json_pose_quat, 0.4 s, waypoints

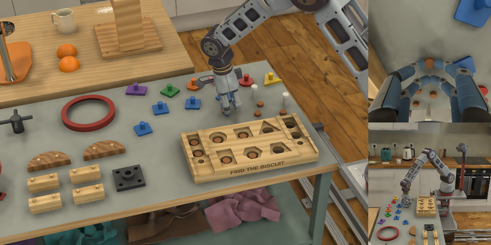R 603 -452 18, -17 1 -99, -6 -100 0, 15, tips 18 -16 146, 18 16 147, -18 7 143, -18 -6 143. Base. Camera 1068 931 1126, -17 -76 -62, -97 26 -5
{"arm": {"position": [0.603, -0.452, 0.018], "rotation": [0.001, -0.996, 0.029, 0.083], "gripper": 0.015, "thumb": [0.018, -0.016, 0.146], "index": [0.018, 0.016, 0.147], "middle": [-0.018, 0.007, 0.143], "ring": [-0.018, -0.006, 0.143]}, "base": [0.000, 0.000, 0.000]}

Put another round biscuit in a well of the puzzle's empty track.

{"arm": {"position": [0.587, -0.434, 0.056], "rotation": [0.001, -0.996, 0.029, 0.084], "gripper": 0.001, "thumb": [0.018, -0.006, 0.143], "index": [0.018, 0.001, 0.142], "middle": [-0.018, 0.003, 0.141], "ring": [-0.018, -0.002, 0.141]}}
